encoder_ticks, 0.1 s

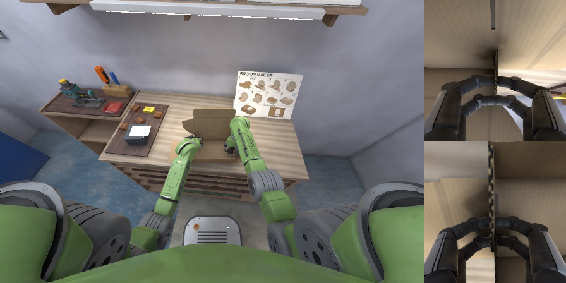R joints -8 0 57 31 34 -105 -49, 523 -122 6, 2 1 -100, -1 100 1, 0, tips 19 -9 129, 18 5 129, -18 7 130, -18 -8 129. L joints -14 -17 33 83 8 -67 -56, 564 118 56, 70 -2 -72, 1 100 -1, 0, tips 17 8 129, 18 -7 129, -18 -6 128, -18 5 129. Torso joints 737. Base. Head 0 57. Camera 71 11 776, 56 0 -83, 0 -100 1
1955,2043,2699,2396,2436,848,1491,0,19,-9,129,18,5,129,-18,7,130,-18,-8,129,1887,1851,2426,2998,2137,1281,1414,0,17,8,129,18,-7,129,-18,-6,128,-18,5,129,737,0,0,2048,2049,2696

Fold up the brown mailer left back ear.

1955,2062,2670,2381,2430,863,1483,0,19,-3,125,18,-5,123,-18,-7,123,-18,6,123,1890,1874,2412,2963,2141,1285,1408,0,18,-8,118,18,16,111,-18,21,109,-18,-22,109,736,0,0,2048,2049,2695
